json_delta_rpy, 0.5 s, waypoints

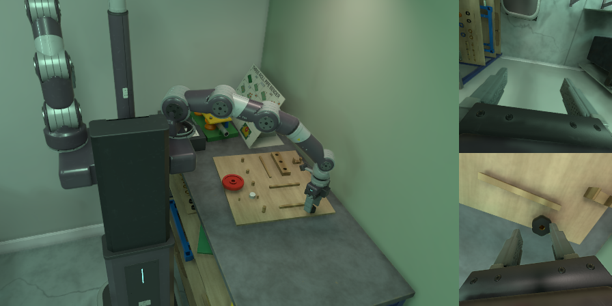R -197 -673 55, 1 1 -100, 45 -89 -1, 49. L 380 207 368, 0 0 -100, 0 100 0, 94. Base. Camera -1131 78 1082, 76 -31 -58, -32 -94 8

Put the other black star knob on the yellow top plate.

{"right": {"position": {"x": 5.0, "y": 0.5, "z": 1.5}, "rotation": {"roll": 0.0, "pitch": 0.4, "yaw": 0.0}}, "left": {"position": {"x": 6.6, "y": 0.6, "z": -2.0}, "rotation": {"roll": 0.0, "pitch": 0.3, "yaw": 0.0}}, "base": {"forward": 0.1, "left": -0.3, "turn_left": 0.0}}
